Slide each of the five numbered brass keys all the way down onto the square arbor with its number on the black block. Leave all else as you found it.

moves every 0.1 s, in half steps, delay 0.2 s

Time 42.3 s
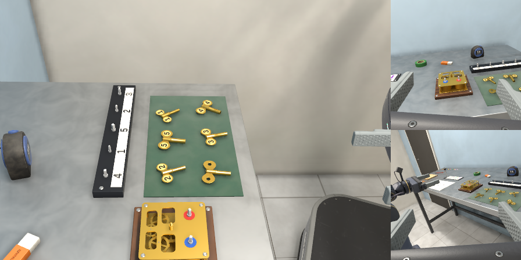C540 R606568458441507419421516559110e696510489 L559585335400507504506517598110e630507357

hold
B503503500
B512510500
B524519500
B535527500
B542533500
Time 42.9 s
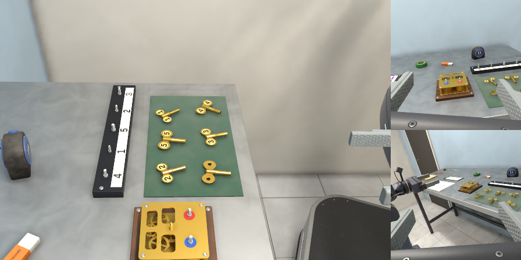C540 R604567457441507419421516559110e693510488 L556584334400506504505517598110e628507356

B546537500
R499500498 B546537500
L500500500 B543534500
B536528500
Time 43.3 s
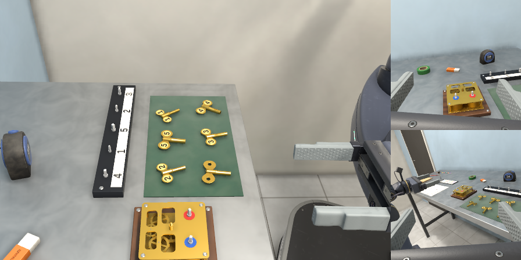C540 R581568449441507419421516559110e673510481 L533585327400507504506517598110e608507349

B526520500
B513511500
hold
hold
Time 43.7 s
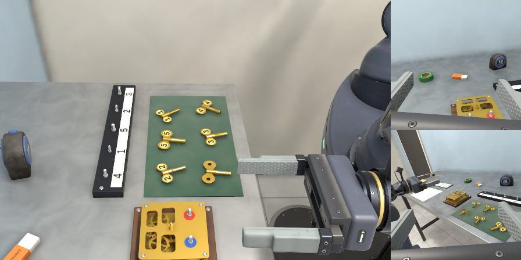C540 R564568443441507419421516559110e655510475 L516585321400507505506517598110e589507342

hold
hold
hold
hold
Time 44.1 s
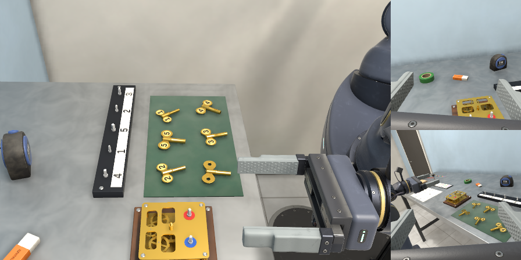C540 R565568443441507419421516559110e654510474 L517585321400507504506517598110e588507342

hold
L500500503
L495500509496506501500
L487500523488518501500
L478500540481528502500
L472502555475538504500
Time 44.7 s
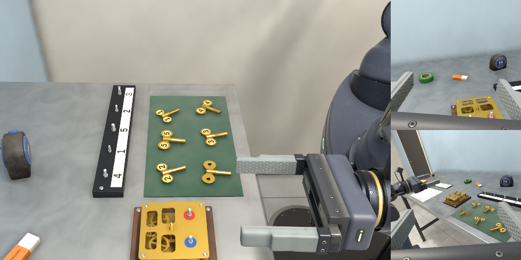C540 R565568443441507419421516559110e654510474 L516585321400507506507518598110e588507341

L470504572466550509500
L471506586460560513500
L476506600455568520500
L483508609451576528500
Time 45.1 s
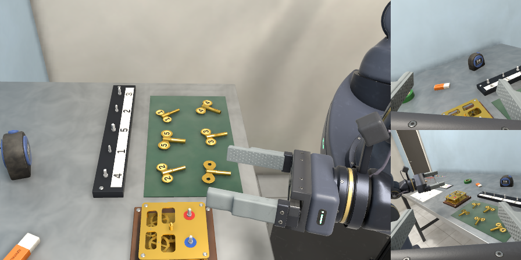C540 R565568443441507419421516559110e654510474 L511585333405507531532536588110e585509337

L495512615448584538500
L509516612450590549500
L518520608453594560500
L525524597456596567500
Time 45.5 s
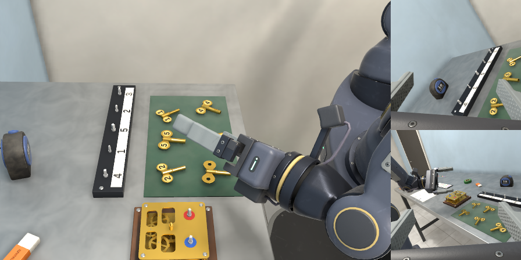C540 R565568443441507419421516559110e654510474 L507587355433510574557570543110e578513330

L529528586462598575500
L529532574471602583500
L523536558478600586500e431540490
L511540550485600588500e430542498
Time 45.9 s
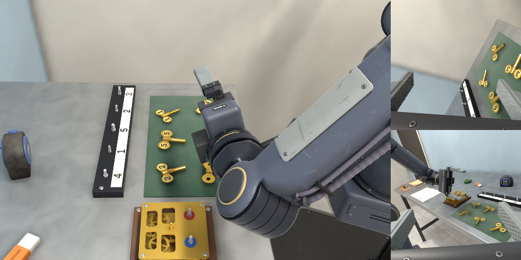C540 R564568443441507419421516559110e654510474 L511593376490520597522596483110e565519325

L498540540491596586500e431540508
L483540536498596585500
L470538533503588579500
L460534533504584573500
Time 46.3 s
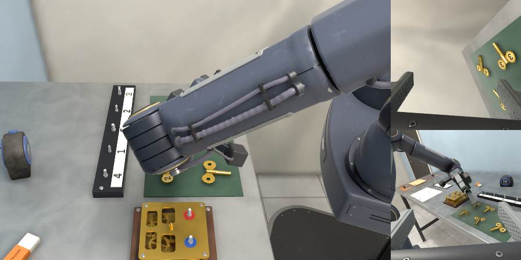C540 R564568443441507419421516559110e654510474 L513601387540542582446582484110e550528324

L453528534504578568500e445534533
L450520536507570561500e451534531
L447516536507564555500e457530533
L450512536506556546500e463526537
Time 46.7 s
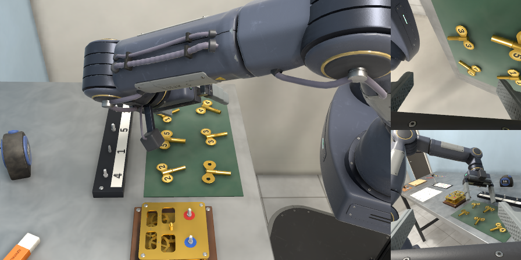C540 R564568443441507419421516559110e654510474 L505608394553567553415542533110e536536331

L453508534505548539500e469522535
L462504529505538532500e476518528
L470502523502530526500e483514523
L478502520502522519500e486510518
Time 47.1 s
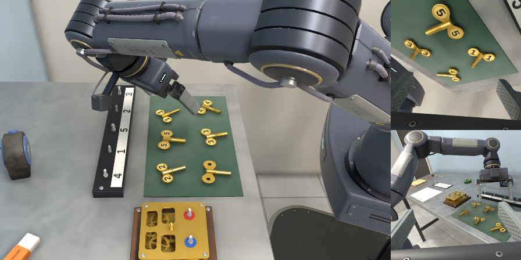C540 R564568443441507419421516559110e654510474 L494611402546582535428511569110e528542338

L487500513501512512500e491506512
hold
hold
L502498499500500500500
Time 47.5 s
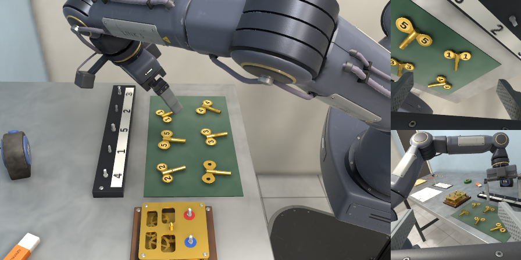C540 R564568443441507419421516559110e654510474 L488612407539587529441500580110e525544342

L502498499
L503498500500500500460
L508508504500500500460
L515522506500500500460
